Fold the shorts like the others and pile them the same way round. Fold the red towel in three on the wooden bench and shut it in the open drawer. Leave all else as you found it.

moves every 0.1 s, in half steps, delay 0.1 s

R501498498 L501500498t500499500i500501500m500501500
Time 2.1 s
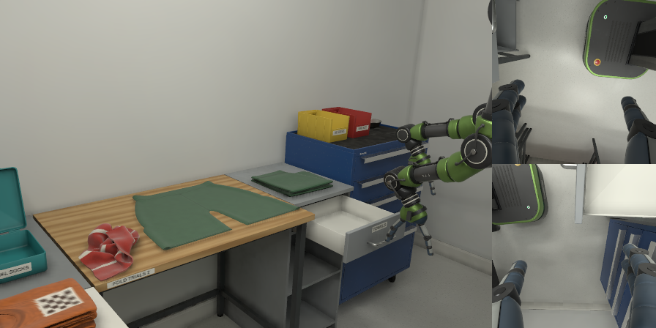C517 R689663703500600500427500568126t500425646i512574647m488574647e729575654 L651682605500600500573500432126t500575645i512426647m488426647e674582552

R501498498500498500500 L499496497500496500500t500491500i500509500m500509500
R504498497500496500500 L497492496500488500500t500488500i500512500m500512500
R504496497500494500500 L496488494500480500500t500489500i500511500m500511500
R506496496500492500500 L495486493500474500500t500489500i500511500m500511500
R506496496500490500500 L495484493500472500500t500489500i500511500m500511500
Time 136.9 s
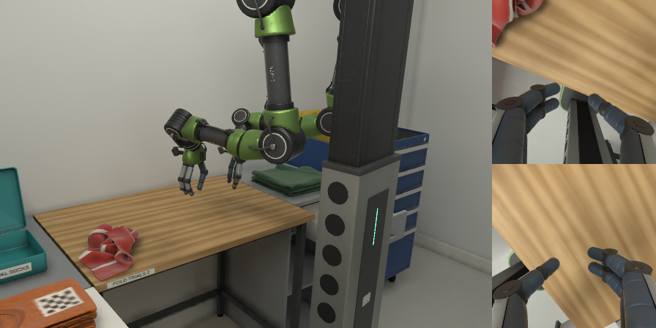C517 R485645642482598499478497598038t500472645i512527647m488527647e567579628 L456633588500600500549500587038t500528645i512473647m488472647e522578531

B534557558
B535559560
B535559560
B534557558
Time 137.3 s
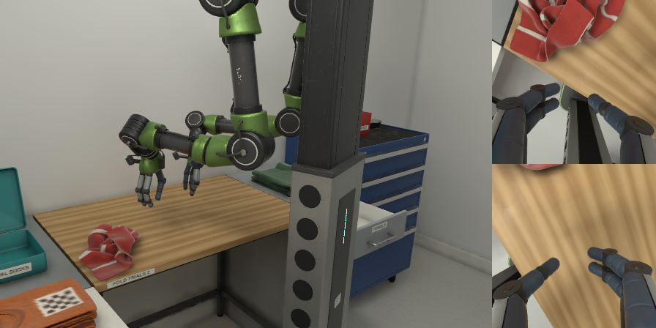C517 R448645618482598495462497592038t500472645i512527647m488527647e530579618 L429633560500600500533500594038t500528645i512473647m488472647e503578514

B532554555
B530550551
B527544545
B523537538
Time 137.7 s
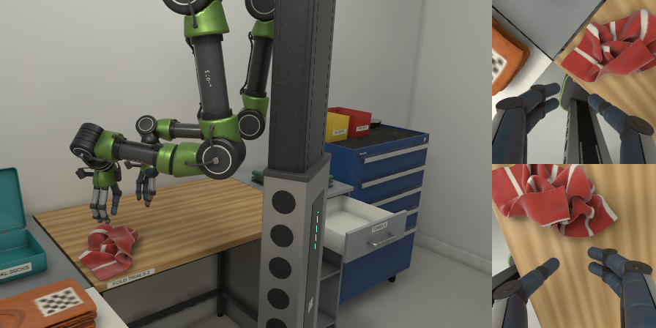C517 R416645590484598493447497585038t500472645i512527647m488527647e500579604 L407633529500600500518500598038t500528645i512473647m488472647e489578497

B518529530
B513521521
B508512512
hold
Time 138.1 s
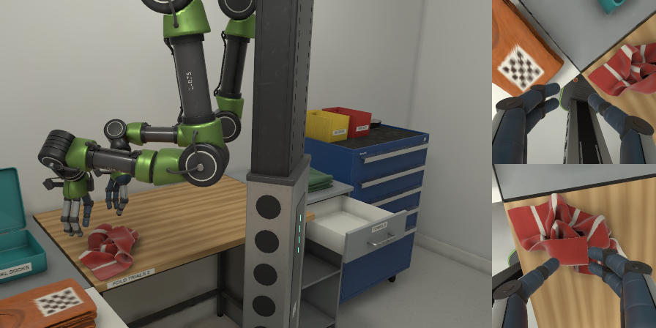C517 R403645574484598492441497581038t500472645i512527647m488527647e487579596 L398633513500600500510500600038t500528645i512473647m488472647e483578489

hold
hold
hold
hold
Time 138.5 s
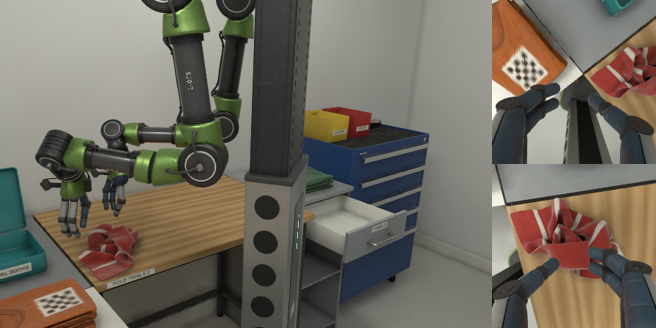C517 R403645574484598491441497580038t500472645i512527647m488527647e487579596 L399633513500600500510500600038t500528645i512473647m488472647e483578489

hold
hold
hold
hold
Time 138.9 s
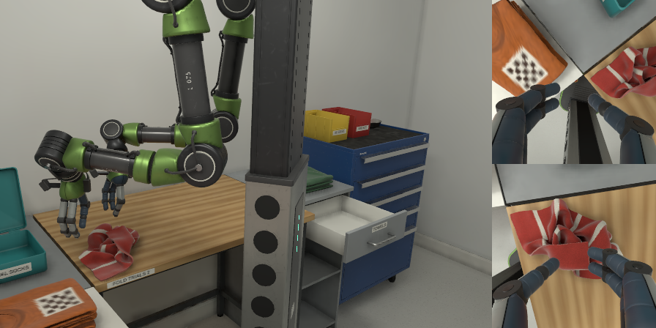C517 R402645573484598492441497580038t500472645i512527647m488527647e487579596 L398633512500600500510500600038t500528645i512473647m488472647e483578489

hold
hold
hold
hold
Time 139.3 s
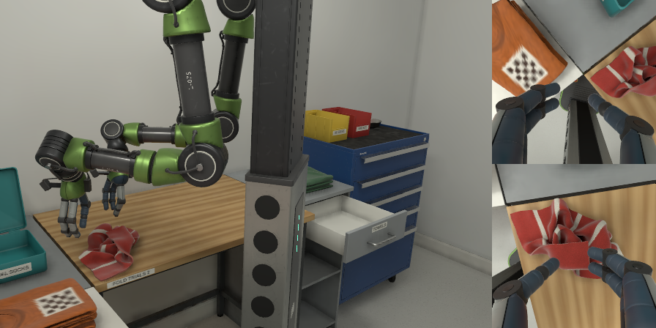C517 R403645574484598491441497580038t500472645i512527647m488527647e487579596 L398633513500600500510500600038t500528645i512473647m488472647e483578489

R502510500502498498500
R502522500502498496500
R502534502502496494500
R502540502504496494500
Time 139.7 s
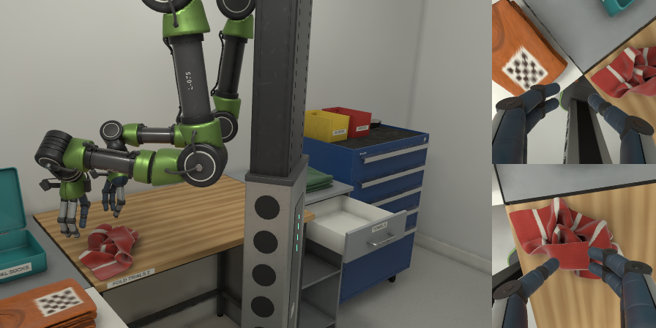C517 R403647574485599492440497580038t500472645i512527647m488527647e485579596 L398633512500600500510500600038t500528645i512473647m488472647e483578489

R502544502504494494500
R502546502504494494500
R502546502504494492500
R502546502504494492500
